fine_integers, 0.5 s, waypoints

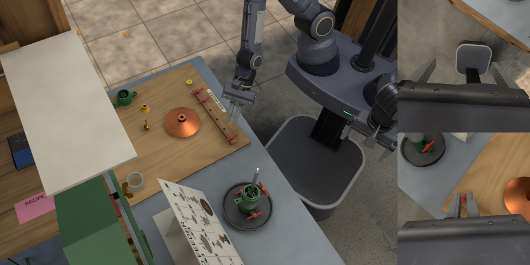R 473 -247 121, 62 19 -76, 30 -95 0, 12. L 413 162 301, 0 0 -100, 0 -100 0, 110. Base. Camera 1156 147 1306, -41 -33 -85, -62 78 0
47256,-24695,12064,-28219,-4307,-10436,1169,41286,16193,30098,-31405,-1,35,11000,0,0,0

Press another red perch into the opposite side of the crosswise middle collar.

38370,-39469,7953,-30204,4804,-11018,1169,41283,16165,30099,-31399,0,21,11000,12,-16,1
